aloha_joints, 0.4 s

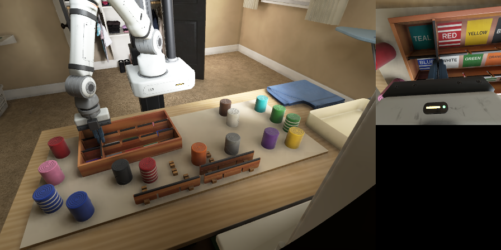R joints 39 38 113 -1 28 -40, 438 -303 61, -1 0 -100, -2 100 0, 3. Torso joints 483. Base. Camera 1115 -190 559, -76 27 -59, 36 93 -2
[0.673, 0.671, 1.980, -0.009, 0.496, -0.690, 0.03, 0.483, 0.000, 0.000, 0.000]

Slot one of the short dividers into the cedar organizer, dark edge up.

[0.674, 0.688, 1.978, -0.008, 0.481, -0.691, 0.00, 0.483, 0.000, 0.000, 0.000]
